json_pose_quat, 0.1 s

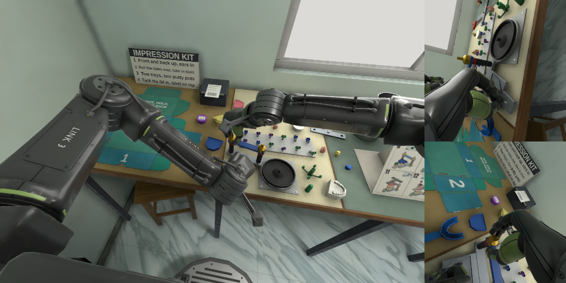R 507 17 96, -1 -1 -100, 79 61 -1, 26, tips 15 26 125, 24 68 126, 6 67 125, -10 41 61, -22 39 56. L 405 -3 27, 28 32 -90, -77 64 -2, 0, tips 11 -39 122, 22 -43 121, 7 -52 124, -10 -41 61, -22 -40 55. Base. Camera 97 12 563, 63 11 -77, 17 -98 0
{"right": {"position": [0.507, 0.017, 0.096], "rotation": [0.000, -0.440, -0.898, 0.008], "gripper": 0.026, "thumb": [0.015, 0.026, 0.125], "index": [0.024, 0.068, 0.126], "middle": [0.006, 0.067, 0.125], "ring": [-0.010, 0.041, 0.061], "little": [-0.022, 0.039, 0.056]}, "left": {"position": [0.405, -0.003, 0.027], "rotation": [0.201, -0.416, 0.882, 0.086], "gripper": 0.000, "thumb": [0.011, -0.039, 0.122], "index": [0.022, -0.043, 0.121], "middle": [0.007, -0.052, 0.124], "ring": [-0.010, -0.041, 0.061], "little": [-0.022, -0.040, 0.055]}, "base": [0.000, 0.000, 0.000]}

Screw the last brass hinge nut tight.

{"right": {"position": [0.509, 0.017, 0.095], "rotation": [0.002, -0.296, -0.955, 0.005], "thumb": [0.014, 0.027, 0.124], "ring": [-0.010, 0.041, 0.063], "little": [-0.021, 0.039, 0.059]}, "left": {"position": [0.403, 0.001, 0.016], "rotation": [0.200, -0.415, 0.883, 0.092], "thumb": [0.013, -0.042, 0.122], "index": [0.026, -0.054, 0.126], "middle": [0.006, -0.051, 0.124], "ring": [-0.010, -0.041, 0.060], "little": [-0.021, -0.040, 0.054]}}
